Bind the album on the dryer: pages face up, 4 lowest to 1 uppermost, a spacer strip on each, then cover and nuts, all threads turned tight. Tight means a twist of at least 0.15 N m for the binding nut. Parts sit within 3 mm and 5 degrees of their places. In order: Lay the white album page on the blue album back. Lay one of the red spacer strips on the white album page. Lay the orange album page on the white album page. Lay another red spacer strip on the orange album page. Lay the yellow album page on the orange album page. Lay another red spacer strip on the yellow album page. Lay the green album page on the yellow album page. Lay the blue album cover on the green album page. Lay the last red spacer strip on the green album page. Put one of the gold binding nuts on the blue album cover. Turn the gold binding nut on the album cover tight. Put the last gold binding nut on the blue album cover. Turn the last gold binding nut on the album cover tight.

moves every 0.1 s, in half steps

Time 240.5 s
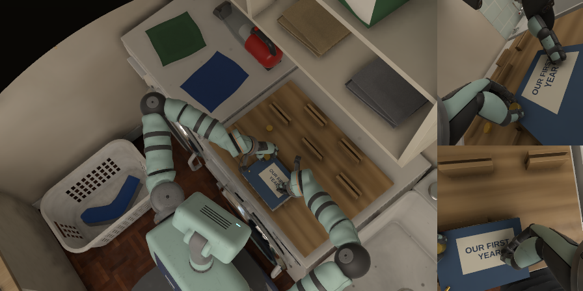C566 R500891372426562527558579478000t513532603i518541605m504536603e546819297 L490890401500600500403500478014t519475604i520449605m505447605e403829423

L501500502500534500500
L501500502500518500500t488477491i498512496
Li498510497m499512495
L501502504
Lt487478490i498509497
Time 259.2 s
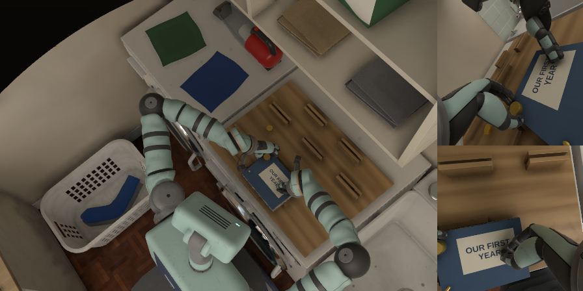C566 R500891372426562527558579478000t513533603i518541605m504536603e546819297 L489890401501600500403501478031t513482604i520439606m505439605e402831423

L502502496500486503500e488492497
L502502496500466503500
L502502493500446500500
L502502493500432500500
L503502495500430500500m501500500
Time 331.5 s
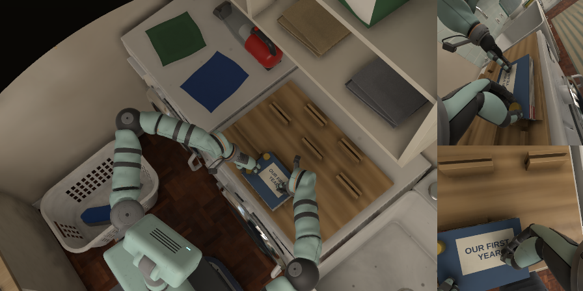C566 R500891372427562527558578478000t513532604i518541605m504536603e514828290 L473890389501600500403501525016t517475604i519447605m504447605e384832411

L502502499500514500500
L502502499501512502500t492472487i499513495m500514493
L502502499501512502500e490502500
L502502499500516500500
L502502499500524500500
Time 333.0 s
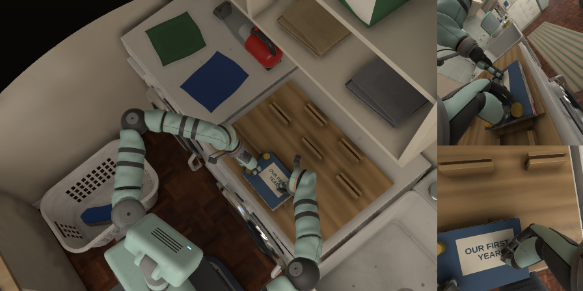C566 R500890372427563527559578478000t512532603i518541605m504537603e514828290 L474890389499600500416499554000t503455595i520449605m504451603e386834411

L496502498500532500500t512491497
L494502499500532500500i498514495m499513495
L492504499501532502500t509491497i498515495m498515494
L492504499501530502500t509491496i498516494m498515493
L493506501501520502500t510490495m498516492
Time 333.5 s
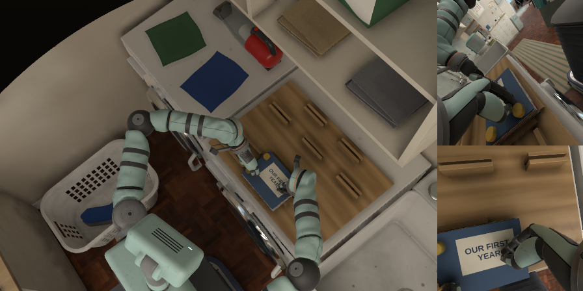C566 R500890372427563527559578478000t512532603i518541605m504537603e514828290 L475890389501600500434500575000t506454597i519450605m506451605e390838412

Lt509490496m497516493
Lt509492497i499515494m498515493
Lt508494498i499514495m498514494
L499500498500500500500t508497499i499513495m501513493
hold
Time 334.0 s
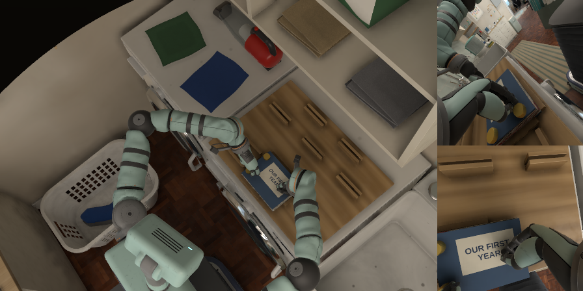C566 R500890372427563527559578478000t512532603i518541605m504537603e514828290 L475889389502600500435501576000t508455598i521451605m507451606e391838412

Lt507495498i497513495m497513493
Li497512496
Lt506498500i498509497m498511495
Lt506496499
Lt506495498i498508497m501511494
L499502498500500500500t506493497m500512494
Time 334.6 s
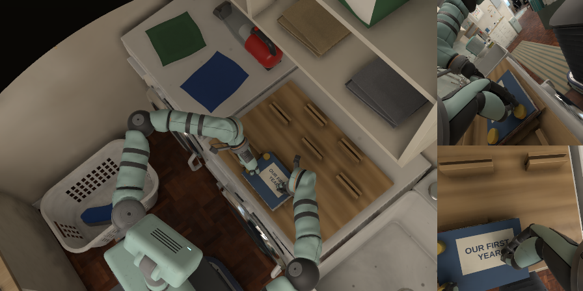C566 R500890372427563527559578478000t512532603i518541605m504537603e514828290 L475889388502600499435502576000t509457599i520455604m505453606e391838412

Lt505492496i498509496m499512493
hold
Lt505493496
L500500497500500500500m500511494
Lt505492497i498508497m501512494
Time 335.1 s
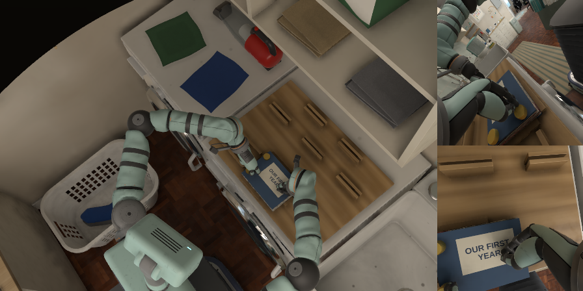C566 R500890372427563527559578478000t512532603i518541605m504537603e514828290 L475888388503600499435503576000t512456599i520456604m503456604e391838412

Lt503493497m501508496
Lt502494496i498507497
hold
L498502497
Lt501500499i499503499m501503498
Lt500514503i501492501m502492500
Lt499525504i502485501m500484501
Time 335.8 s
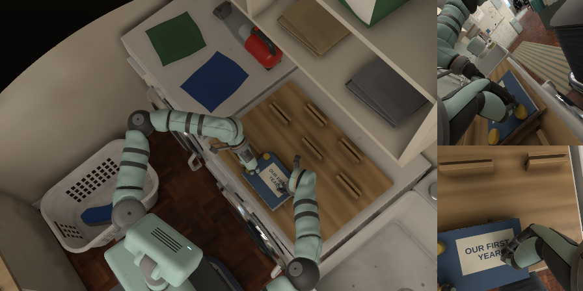C566 R500890372427563527559578478000t512532603i518541605m504537603e514828289 L475888388503600499435503576000t513458599i520455604m504456604e391838412

Lt499526505i502484502m501483502
Li500487501m501488501
Lt500512501i499494500
Lt500504501i499498500m500498500
hold
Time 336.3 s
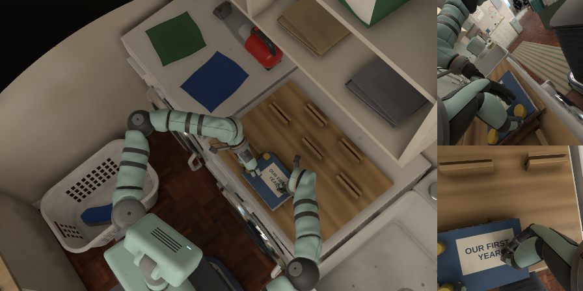C566 R500890372427563527559578478000t512532603i518541605m504537603e514828289 L475888388502600499435503576034t512485604i520438606m506439605e391838412

Lt500499501
hold
Lt501498500i500501499
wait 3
L497508500504482505500
L492514503503462508500
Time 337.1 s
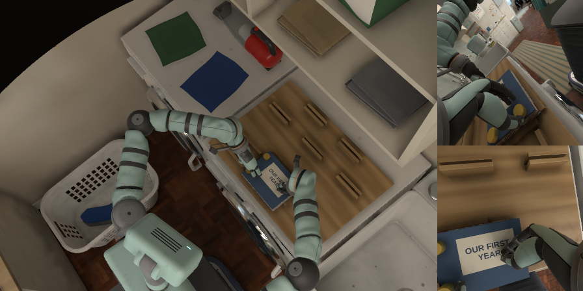C566 R500890372427563527559578478000t512532603i518541605m504537603e514828289 L475889389501600500431501572031t513483604i520439605m505439605e390837412

L494510502501440504500
Rt499503499 L498504497501422502500
L501502494502416499500
L501502494500414500500
L499502496498414501500
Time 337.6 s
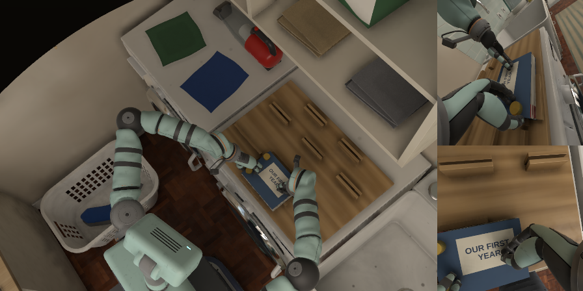C566 R500890372427563527559578478000t512533603i518541605m504537603e514828289 L473890389499600500401499510031t513483604i520439605m505439605e384830411

L502502496500414500500
L502500496502412499500
L502500496500414500500
L502500496500420500500e538484493
L502502496500430500500
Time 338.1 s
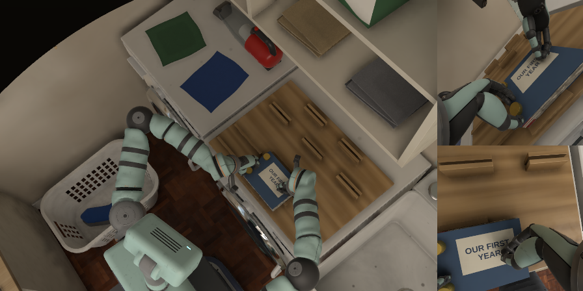C566 R500890372427563527559578478000t512533603i518541605m504537603e514828289 L474890389499600499423499436031t513483604i520439605m505439605e395826409

L502502496500454500500
L502500496500478500500t500498500i500502500m500503500
L500500497501492502500t500496500i500504500m500505500
Lt500496500i500504500m500505500
L501502494500500500500t500496500i500504500m500505500
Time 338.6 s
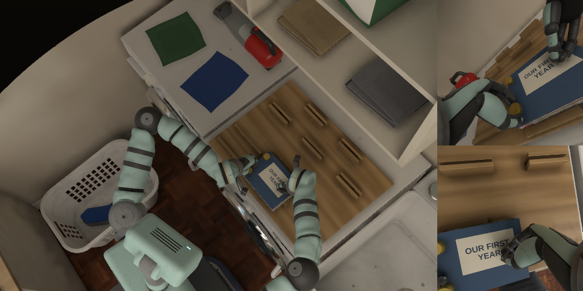C566 R500890372427563527559578478000t512533603i518541605m504537603e514828290 L474890389499600500439499421025t513480604i520442605m505443605e401824407

Lt500501500i500504500m500505500
Li500504500m500505500
L500500497i500504500m500501500
Li500505500
Lt500499500i499500500m500502499
Lt501488497i498505498m500507497
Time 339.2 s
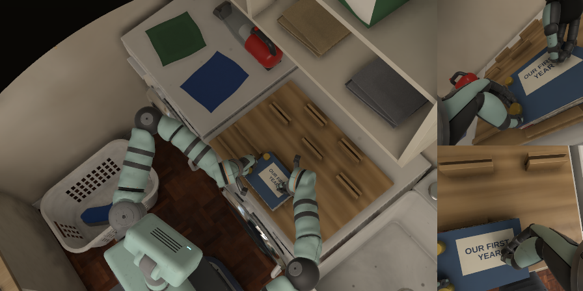C566 R500890372427563527559578478000t512533603i518541605m504537603e514828289 L474890389500600500439499421022t513481604i520447606m505446605e401824407

Lt501481495i498508497m500510496
Lt501484496
Lt501483495i499509497m499510496
Lt501480493i498510496m499512495
hold
Lt501477492i498511496m499513494
Lt501474490i498513495m499514493
Lt502472488i498514494m499515492
Li498514495
L500500497500502500500
L499500498500512500500t501473489m501515493
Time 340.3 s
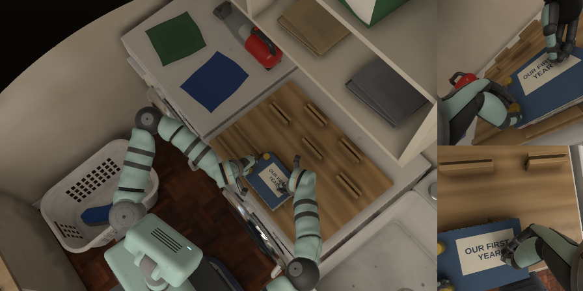C566 R500890372427563527559578478000t512533603i518541605m504537603e514828290 L474890389500600499438499421016t514477604i520449605m503448605e401825407

L499500498500524500500
L499500498500530500500
L499500498500532500500
L500500497500532500500
L499500496500532500500t496472489
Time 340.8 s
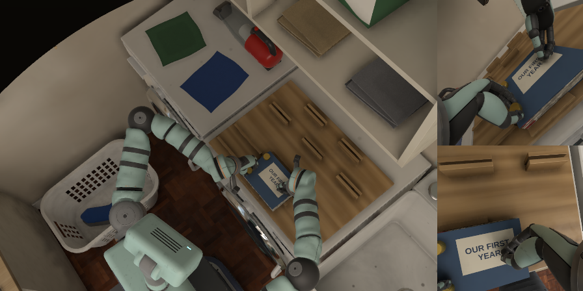C566 R500890372427563527559578478000t512533603i518541605m504537603e514828290 L474890389500600500420500440016t518477604i520448605m505449605e394827409

L499500496500532500500
L499500496500532500500t493473489
L501500494500524500500
L501500494500516500500
L502500493498512501500
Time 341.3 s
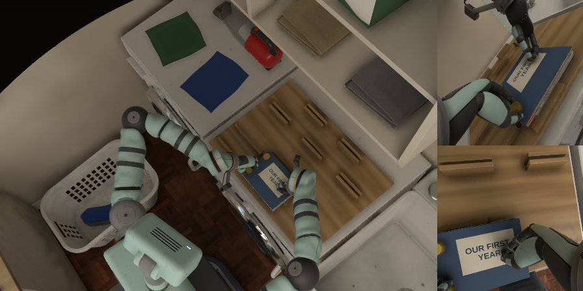C566 R500890372427563527559578478000t512533603i518541605m504537603e514828289 L473890390500600500408500461016t517477604i520447605m505449605e389828410

L502500493498510501500t493473488
L502500493500512500500
L501500494500512500500
hold
hold
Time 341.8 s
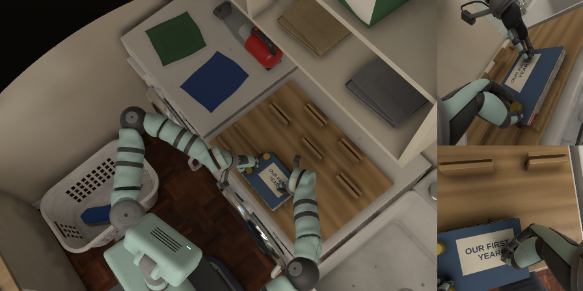C566 R500890372427563527559578478000t512533603i518541605m504537603e514828289 L473890390500600500405500468016t516477604i520447605m505449605e388829410

L502500493498514501500
L502500493498526501500t493473488
L501500492500530500500
L501500492500530500500
L502500493498530501500
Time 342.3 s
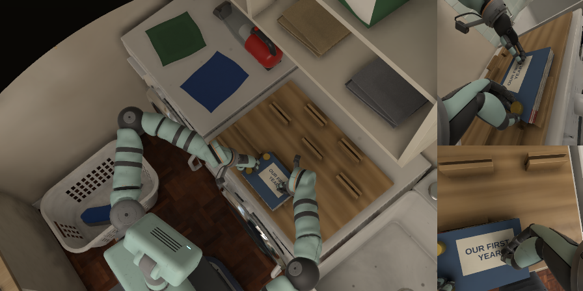C566 R500890372427563527559578478000t512533603i518541605m504537603e514827289 L474890390500600501401500488011t504472602i520447605m505451604e385829411

L500500490498528501500t506480492i498516493
L496502488500518500500t511488496i498517494m499513494
Lt511490497
Lm499513494
Lt510488495i496518493m498515493
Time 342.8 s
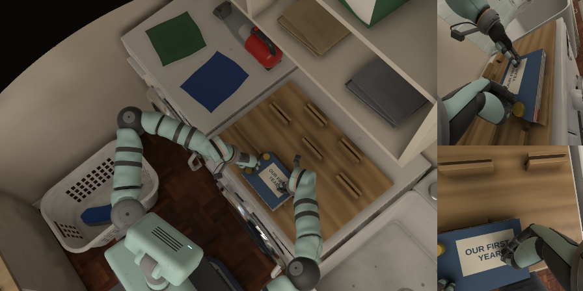C566 R500890372427563527559578478000t512533603i518541605m504537603e514827289 L474890390500600501400500501000t505458597i521450605m505454604e384830411

L499500496500500500500
Li496518493m500515492
Rt500503499 Lt510487494i496518493m498516492
Lt509487494m498517491
Lt509486494
L492502493t508492497i494512495m499512493
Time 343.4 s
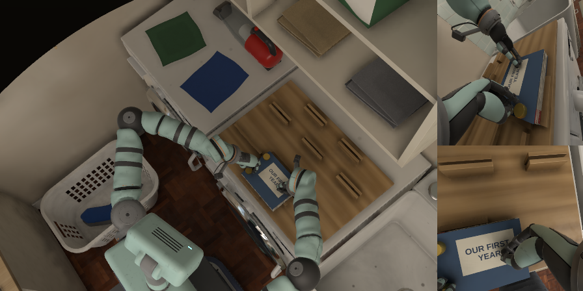C566 R500890372427563527559578478000t512533603i518541605m504537603e514827289 L475890390501600501400501501000t507457599i523453606m505454606e385830411

Lt507508503i496501498m500498497
Lt505522505i498489499m501487499
Lt504527506i501486500m501485500
Lt505530506i500487499m501489500
Lt508531505i499494500m500495500
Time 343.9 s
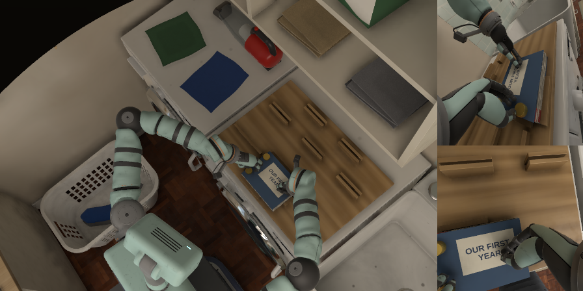C566 R500890372427563527559578478000t512533603i518541605m504538603e514827289 L474888390501600501400501501017t509469601i521440605m505440606e384829411

Lt508527503i499499500
Lt504511501
Lt499496500
Lt498491500
Lt498492500
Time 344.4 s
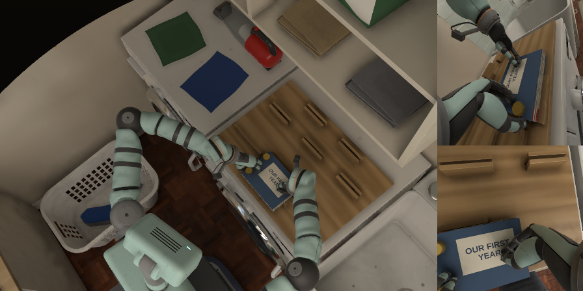C566 R500890372427563527559578478000t512533603i518541605m504537603e514828289 L474890390500600501400500501036t514487604i520439605m505439605e384830411

hold
hold
hold
L498504491498480501500
L496506488497454502500
